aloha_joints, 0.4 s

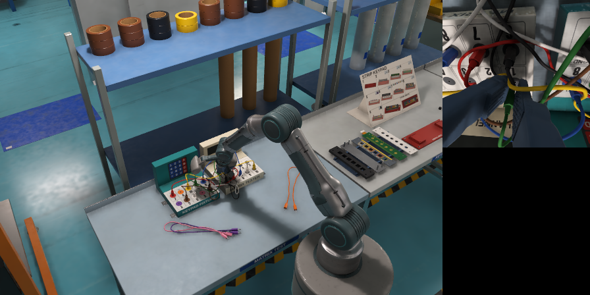R joints -10 41 99 -35 20 64, 696 66 77, 42 -13 -90, 37 93 4, 10. Torso joints 204. Base. Camera -483 817 1347, 65 -42 -63, -56 -82 -3
[-0.173, 0.710, 1.728, -0.619, 0.354, 1.110, 0.12, 0.204, 0.000, 0.000, 0.000]

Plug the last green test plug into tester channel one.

[-0.176, 0.724, 1.724, -0.645, 0.350, 1.136, 0.00, 0.204, 0.000, 0.000, 0.000]
